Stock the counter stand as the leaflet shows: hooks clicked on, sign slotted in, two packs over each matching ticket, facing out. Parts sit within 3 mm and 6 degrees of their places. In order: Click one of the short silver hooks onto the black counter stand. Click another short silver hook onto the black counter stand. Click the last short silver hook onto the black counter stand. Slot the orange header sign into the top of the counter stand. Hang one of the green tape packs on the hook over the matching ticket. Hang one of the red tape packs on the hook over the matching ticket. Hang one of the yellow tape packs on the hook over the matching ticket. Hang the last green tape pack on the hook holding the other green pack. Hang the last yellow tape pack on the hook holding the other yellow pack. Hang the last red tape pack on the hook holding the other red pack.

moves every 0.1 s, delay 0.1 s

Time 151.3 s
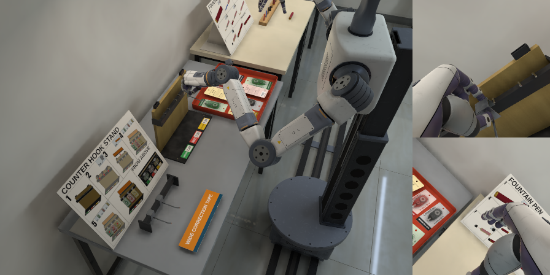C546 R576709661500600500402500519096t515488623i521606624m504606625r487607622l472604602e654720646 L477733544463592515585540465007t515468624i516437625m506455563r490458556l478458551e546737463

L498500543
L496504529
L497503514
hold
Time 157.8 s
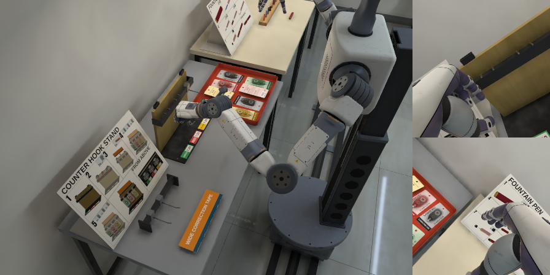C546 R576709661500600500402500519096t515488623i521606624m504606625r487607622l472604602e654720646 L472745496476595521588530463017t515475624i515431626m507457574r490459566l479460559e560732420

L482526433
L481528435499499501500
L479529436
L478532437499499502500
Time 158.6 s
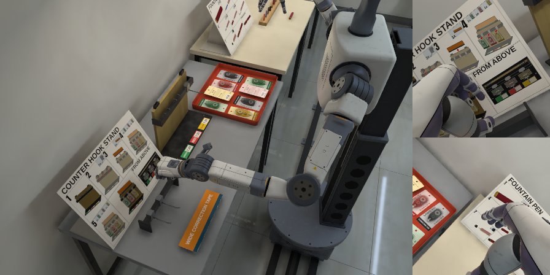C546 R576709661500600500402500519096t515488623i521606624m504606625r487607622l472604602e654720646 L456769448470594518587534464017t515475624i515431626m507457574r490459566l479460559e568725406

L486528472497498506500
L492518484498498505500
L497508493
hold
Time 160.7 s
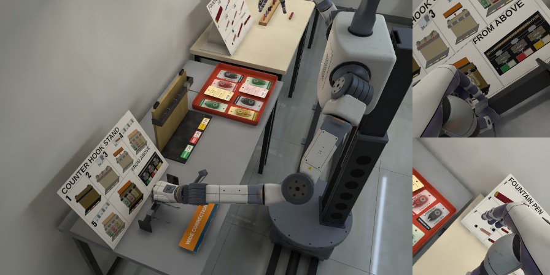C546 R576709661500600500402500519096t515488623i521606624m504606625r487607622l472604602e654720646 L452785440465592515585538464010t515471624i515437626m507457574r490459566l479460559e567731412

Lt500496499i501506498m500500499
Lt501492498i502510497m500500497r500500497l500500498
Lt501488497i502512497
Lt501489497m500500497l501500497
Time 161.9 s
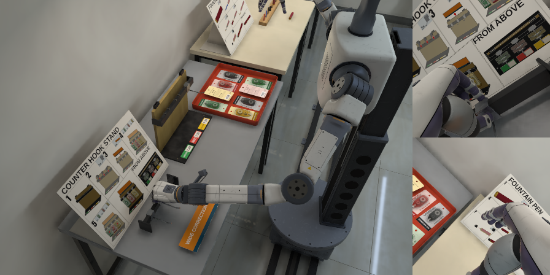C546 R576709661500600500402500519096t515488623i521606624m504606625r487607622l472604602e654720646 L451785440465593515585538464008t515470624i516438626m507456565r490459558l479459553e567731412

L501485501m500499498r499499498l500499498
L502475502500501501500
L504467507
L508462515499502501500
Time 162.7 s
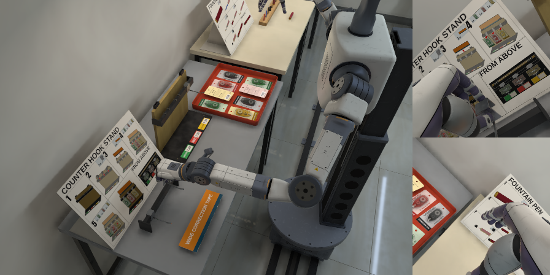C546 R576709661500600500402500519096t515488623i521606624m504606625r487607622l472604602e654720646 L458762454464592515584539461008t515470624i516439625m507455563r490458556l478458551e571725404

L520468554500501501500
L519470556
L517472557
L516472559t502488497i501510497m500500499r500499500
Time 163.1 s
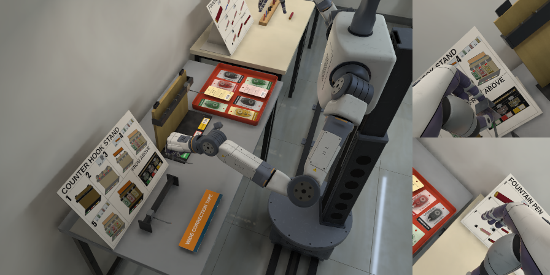C546 R576709661500600500402500519096t515488623i521606624m504606625r487607622l472604602e654720646 L465751473463592515583539460008t515470624i516439625m507455563r490458556l478458551e570729408

L514474559
L512475560
L510476560
L508478562
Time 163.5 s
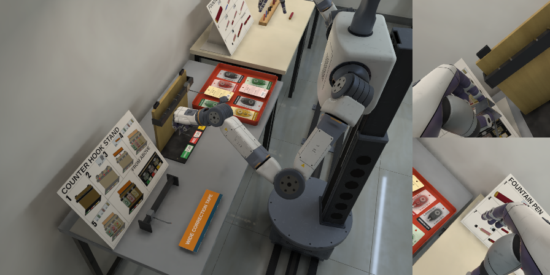C546 R576709661500600500402500519096t515488623i521606624m504606625r487607622l472604602e654720646 L470741496463592515583539460008t516470624i516439625m507455563r490457556l478458551e563735420

L505480562501500501500
L502483564501499501500
L497488561501498500500
L493494559501498500500
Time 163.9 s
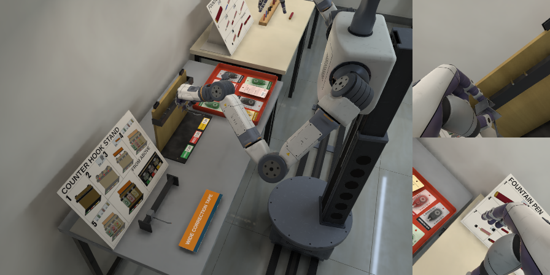C546 R576709661500600500402500519096t515488623i521606624m504606625r487607622l472604602e654720646 L471733522463592516583540462008t516470624i516439625m507455563r490457556l478458551e551738445

L490499549501498500500e485496543
L490504535501498500500
L492504519
L496503508
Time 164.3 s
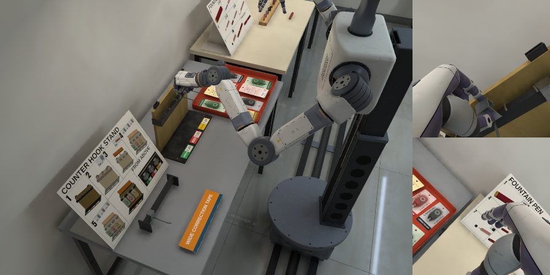C546 R576709661500600500402500519096t515488623i521606624m504606625r487607622l472604602e654720646 L467734537463592516584540464008t516470624i516439625m507455563r490457556l478458551e546737458

L499501501500500501500
L500500500
hold
hold
L499503500498500501500
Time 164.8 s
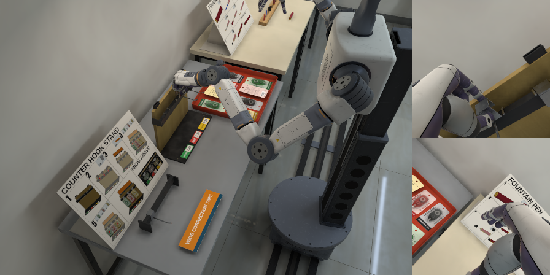C546 R576709661500600500402500519096t515488623i521606624m504606625r487607622l472604602e654720646 L467734538462591516584541464008t516470624i516439625m507455563r490457556l478458551e546737459

L498507500497501501500t500488496
L497510501497501501500
L496511502
L494509503
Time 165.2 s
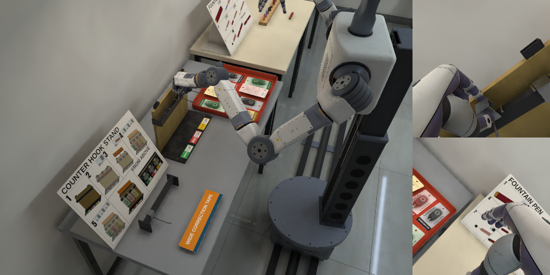C546 R576709661500600500402500519096t515488623i521606624m504606625r487607622l472604602e654720646 L466737538461591513583541462008t515470624i516439625m507455563r490457556l478458551e547737459

L493506503
L494506502
L496508501
L498513500
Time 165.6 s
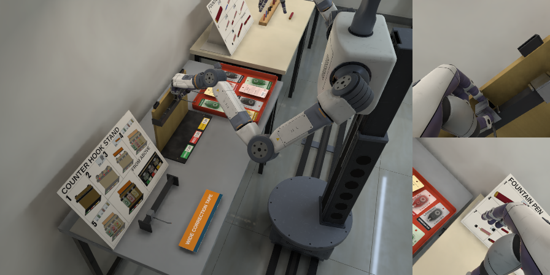C546 R577709661500600500402500519096t515488623i521606624m504606625r487607622l472604602e654720646 L465739539461591513583541462009t515471624i516440625m507455563r490457556l478458551e547737460

L499516500
L499515499
L500511499
L500507499
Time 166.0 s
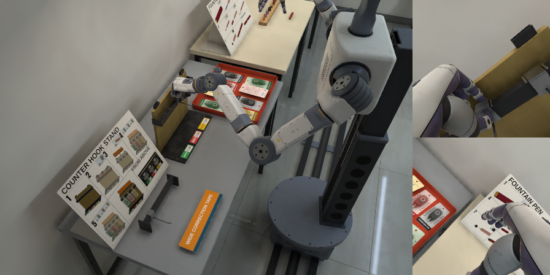C546 R576709661500600500402500519096t515488623i521606624m504606625r487607622l472604602e654720646 L465744539461591513583541462009t515471624i516440625m507455563r490457556l478458551e548739459

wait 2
Lt501485496i502514495m500500501
L499503500t503474491i504525490r500500501l500500501
L499506500t505464484i507534482
L499509500
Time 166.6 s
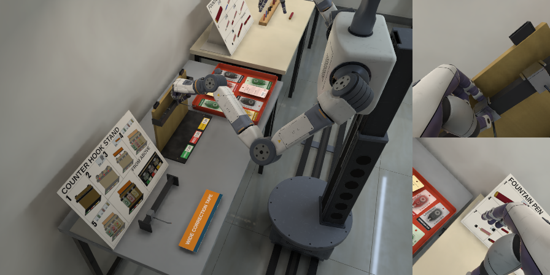C546 R576709661500600500402500519096t515488623i521606624m504606625r487607622l472604602e654720646 L465745538461591513583541462007t516469623i520439626m507455563r490457556l478458551e549740459

L499513502t503467485r500500499l500500499
L499516501t504469486i505533483m500500499
L498516500t505471488i506532485
L497514500t505474490i506531486
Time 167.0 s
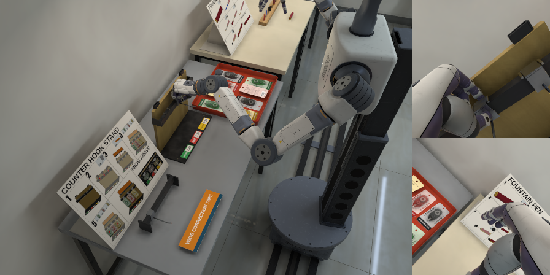C546 R577709661500600500402500519096t515488623i521606624m504606625r487607622l472604602e654720646 L466746539460591513583542463005t514466623i515437626m507455563r490457556l478458551e550740459

L497509500t504476490i506531486r500499500
L497503500t504477491i506529487
L497498500t503478492i505528488
L497495500t503478492
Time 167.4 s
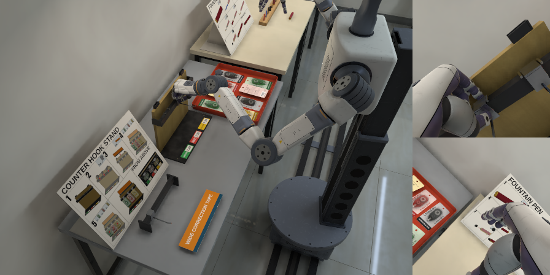C546 R576709661500600500402500519096t515488623i521606624m504606625r487607622l472604602e654720646 L465746539461591513583541462006t514467623i515437626m507455562r490457556l478458551e549740459

L498495500i505526489
hold
L499496500t502477492i503524490
hold
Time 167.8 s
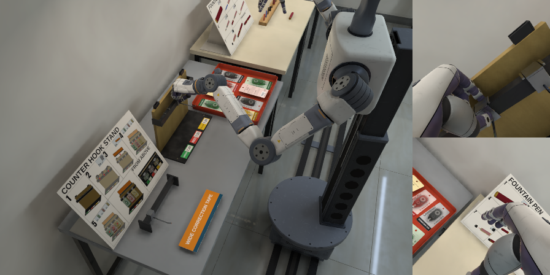C546 R576709661500600500402500519096t515488623i521606624m504606625r487607622l472604602e654720646 L465745539462592512584540462007t515469624i515439625m507455562r490457556l478458551e549740459

hold
L500497499t503478492i504522491
L500498499t501483495i502516494
L501499499t500494499i500506499
L502500499t499501500i499499500
L502499499t500503500i500497500
L502497498t500504500i500497499
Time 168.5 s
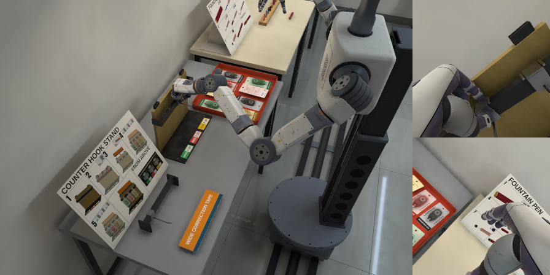C546 R576709661500600500402500519096t515488623i521606624m504606625r487607622l472604602e654720646 L465745539461591513583540462009t515470624i515437626m507455562r490457556l478458551e549740459

L501491499
L501485498i500498500
L503479493500501499500i500499500e492490493
L506479484500502497500t500502500i500495500m500501502r500501502l500501501
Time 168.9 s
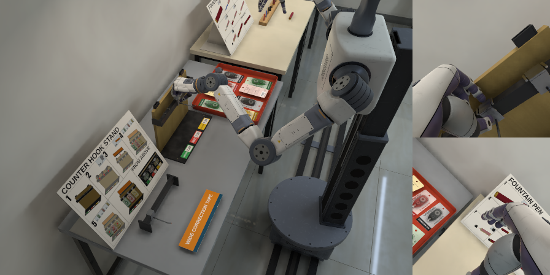C546 R576709661500600500402500519096t515488623i521606624m504606625r487607622l472604602e654720646 L466741538461591513583541462014t515473624i515434625m507455562r490457556l478458551e548738458

L509484467499503496500m500501506r500502503l501501504
L510492451499503496500m500502507r500502507l501503504
L508502438500502496500m499501507r500500505l501501505
L505509432500502496500i499500500m499500506r500501503
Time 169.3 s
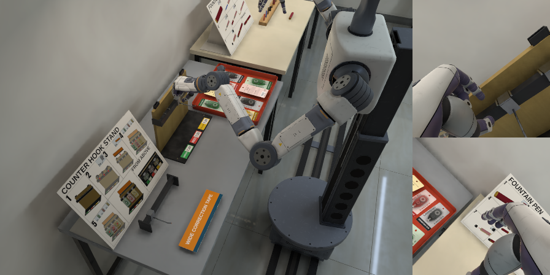C546 R576709661500600500402500519096t515488623i521606624m504606625r487607622l472604602e654720646 L469736524465593513583537459016t515475624i515430625m507457569r490459561l478461554e550737443

L501514429r500500502l500500503
L497517429500501498500r500500502l501501502
L493520431i500501500m500499502r500500502l500500502
L490521431r500500502l500500502
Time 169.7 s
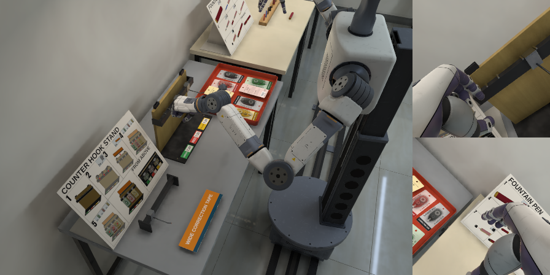C546 R576709661500600500402500519096t515488623i521606624m504606625r487607622l472604602e654720646 L470741497469594514584534458017t515475624i515430625m506457573r490459564l479461558e560734422

L488522432500500499500
L486523433r500501501
L483525434500499499500r500501501
L481527435
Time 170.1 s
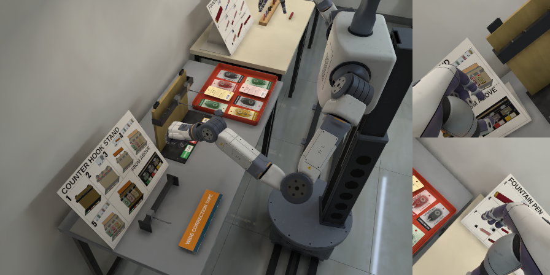C546 R576709661500600500402500519096t515488623i521606624m504606625r487607622l472604602e654720646 L465750471470594514584534458017t515475624i515430625m506456574r490459566l478461560e568728408

L479528437501499500500
L478530437501499501500
L476531440501498501500
L474533442500497502500
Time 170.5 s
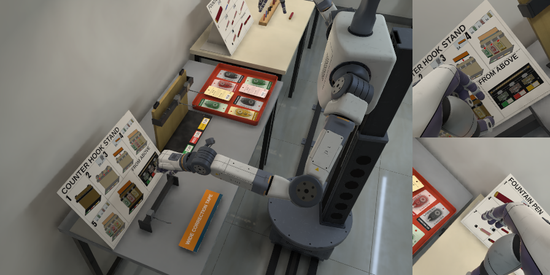C546 R576709661500600500402500519096t515488623i521606624m504606625r487607622l472604602e654720646 L457761447469594515585534459017t515475624i515430625m506456574r490460566l478461560e569724404

L474534448500497502500
L475534454501497503500
L482528467501497503500
L488521480500497503500
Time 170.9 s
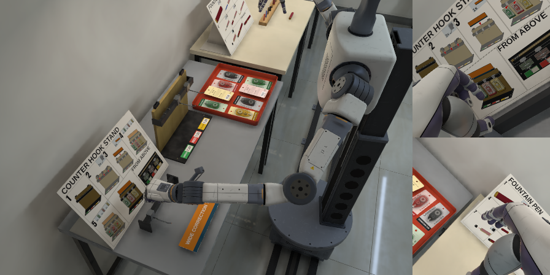C546 R576709661500600500402500519096t515488623i521606624m504606625r487607622l472604602e654720646 L447773427466593516585537463017t515475624i515430625m506456574r490460566l478461560e563728412

L494511491
hold
hold
hold
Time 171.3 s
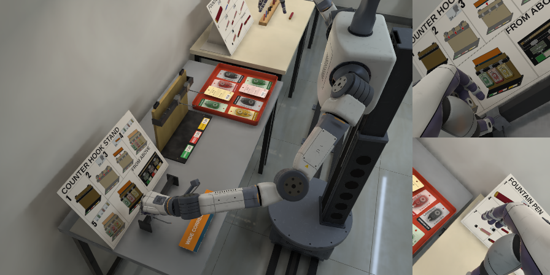C546 R576709661500600500402500519096t515488623i521606624m504606625r487607622l472604602e654720646 L445777423464592515585539465017t515475624i515430625m506456574r490460566l478461560e561729414

L500505500
L500510501
L500515502500501500500
L499516501
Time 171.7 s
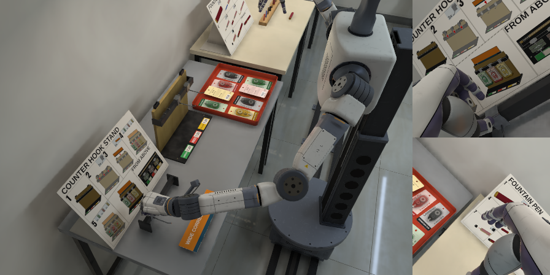C546 R576709661500600500402500519096t515488623i521606624m504606625r487607622l472604602e654720646 L445780424464592514585539465017t515475624i515430625m506456574r490460566l478461560e561730416

L499514501
L500510500
hold
hold
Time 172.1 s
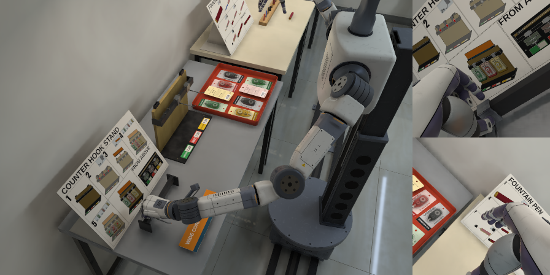C546 R576709661500600500402500519096t515488623i521606624m504606625r487607622l472604602e654720646 L445784424464592515585539464017t515475624i515430625m506456574r490460566l478461560e560731419

L500501500
Lt500496500i500505500
hold
Li500505500
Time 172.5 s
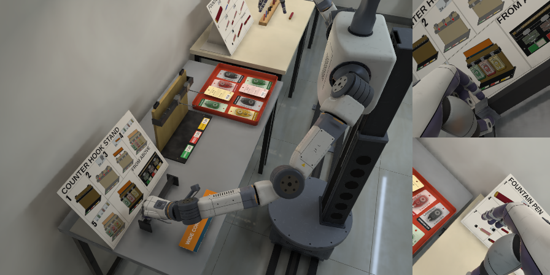C546 R576709661500600500402500519096t515488623i521606624m504606625r487607622l472604602e654720646 L445785424464592515585539464016t515475624i515431625m506456574r490460566l478461560e559731419

Lt500497500i500505500
Lt500497500i500505500
Lt500497500
Li500504499
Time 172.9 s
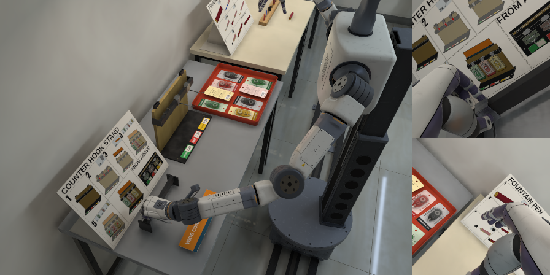C546 R576709661500600500402500519096t515488623i521606624m504606625r487607622l472604602e654720646 L445785424464592515585539464010t515471624i515437626m506456574r490460566l478461560e559731419

Lt501494498i501507497m500500498r500500498l501500498
Lt501489497i502511496m500500497r500500497
Ll501499497
Lt501489497i502511497m500500497r500500497
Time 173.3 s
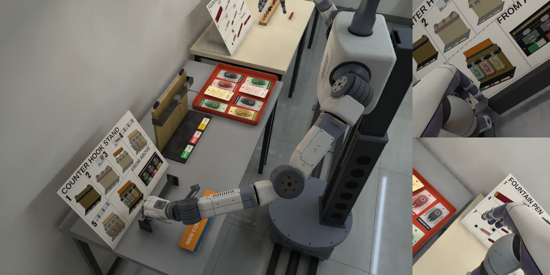C546 R576709661500600500402500519096t515488623i521606624m504606625r487607622l472604602e654720646 L445785424464592515585538464008t515470624i516438625m506456572r490460564l479461558e559731419

Lm500500497r500500497l501500497
Lm500500497r500500497l500500498
Lm500500497r500500497l500500498
Lm500500497r500500497l500500498
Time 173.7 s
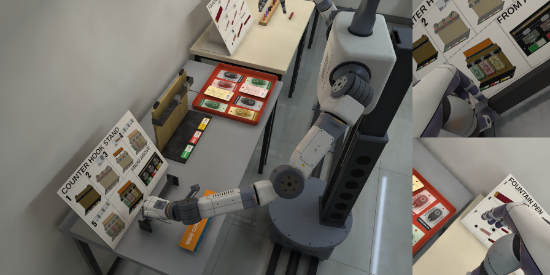C546 R576709661500600500402500519096t515488623i521606624m504606625r487607622l472604602e654720646 L445785424464592515585538464008t515470624i516438625m506456569r490460560l479460555e559731419

hold
Lm500500497r500499498l500499498
L500499500
L500495500
L500490500m500499498r499499499l500499499
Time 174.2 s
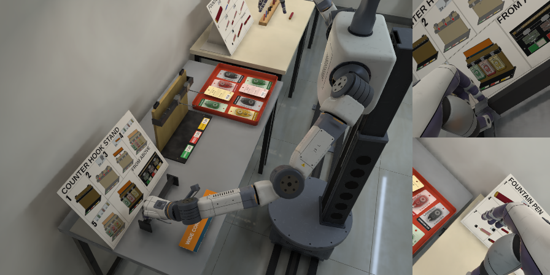C546 R576709661500600500402500519096t515488623i521606624m504606625r487607622l472604602e654720646 L445785424464592515585538464008t515470624i516438625m506456565r491459558l479459552e559731419

L501480500
L503473503500501500500
L508466510501502500500i501510497m500500499r500499499
L514465519501503500500e518488474
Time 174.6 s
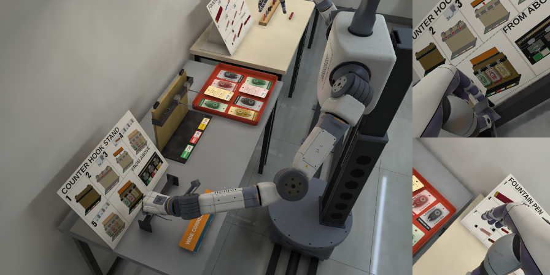C546 R576709661500600500402500519096t515488623i521606624m504606625r487607622l472604602e654720646 L445777425464592515585538464008t515470624i516439625m506455563r490459557l478458552e561729415

L522465530501504501500e522487471
L527467540501504501500
L529470547502504500500
L527472551502503500500
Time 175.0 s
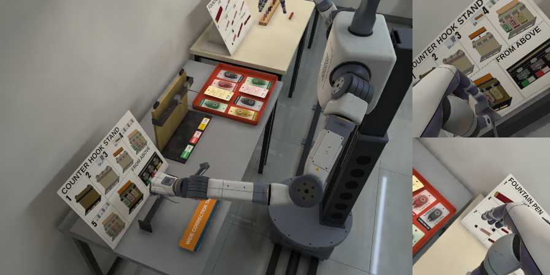C546 R576709661500600500402500519096t515488623i521606624m504606625r487607622l472604602e654720646 L455762439464592517583540460008t515470624i515439625m506455563r490458556l478458551e571724403

L524473553
L521473555501501500500
L518473556501501500500
L515474556
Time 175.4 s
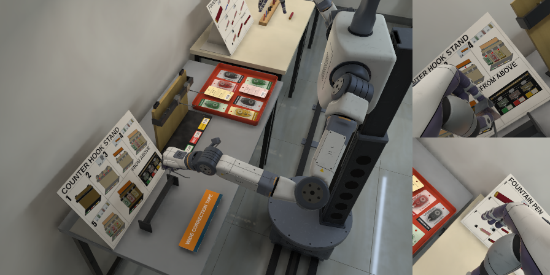C546 R576709661500600500402500519096t515488623i521606624m504606625r487607622l472604602e654720646 L464752460464592519582540459008t515470624i515439625m506455563r490458556l478458551e573724402

L511473557
L507473558
L503474559500499500500
L500475559
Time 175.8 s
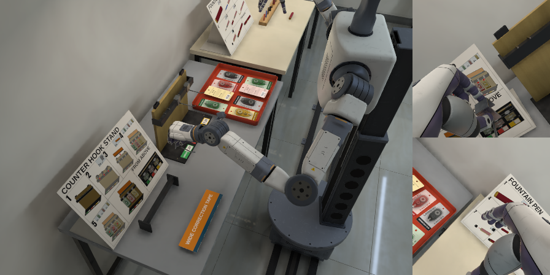C546 R576709661500600500402500519096t515488623i521606624m504606625r487607622l472604602e654720646 L467742482464591519582541459008t515470624i515439625m506455563r490458556l478458551e566731413

L495477560500498500500
L490479559500498500500
L485485555500497500500
L482491550500496501500
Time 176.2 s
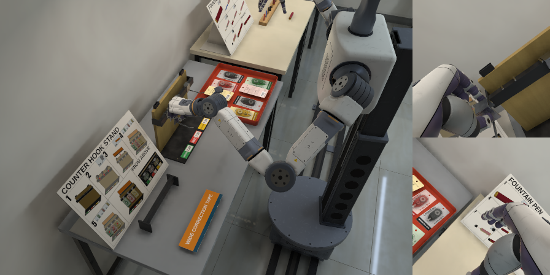C546 R576709661500600500402500519096t515488623i521606624m504606625r487607622l472604602e654720646 L463734505464591518583540461008t515470624i515439625m506455563r490458556l478458551e553734432

L482497537499496501500
L486501525499497500500
L492502511500498500500
L497502504
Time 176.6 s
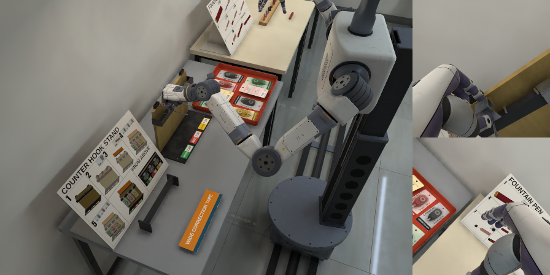C546 R576709661500600500402500519096t515488623i521606624m504606625r487607622l472604602e654720646 L458734516463592516585540465008t515470624i515439625m506455563r490458556l478458551e547734444

hold
hold
hold
L499503500
L499507501500501500500
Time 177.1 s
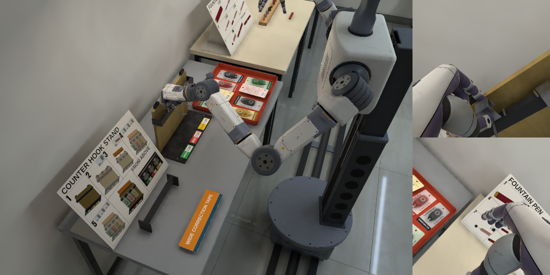C546 R576709661500600500402500519096t515488623i521606624m504606625r487607622l472604602e654720646 L457734516463591516584541465008t515470624i515439625m506455563r490458556l478458551e547734444

L498511501
L498512501500501500500
L495510502
L494507503
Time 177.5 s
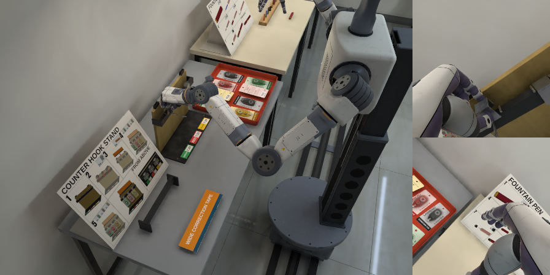C546 R576709661500600500402500519096t515488623i521606624m504606625r487607622l472604602e654720646 L456738516463591516584541464008t515470624i515439625m506455563r490458556l478458551e548735444

L495507502
L497509501
L498512501
L499515500
